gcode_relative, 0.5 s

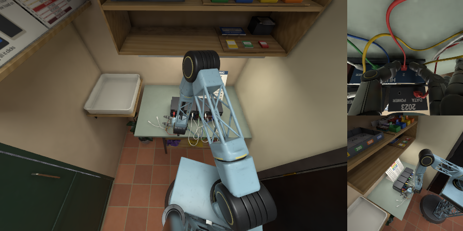R 574 351 43, 65 20 -73, -25 97 4, 20, tips 0 -23 176, 30 124 157, 0 20 178, -30 117 164. Base. Camera 8 223 999, 53 16 -83, 28 -96 0

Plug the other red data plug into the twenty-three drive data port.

G91 G1 X-3.3 Y-1.5 Z14.6 A-0.5 B-0.1 C0.0 S21.4
M100 (ring) 0.0 3.1 -1.8
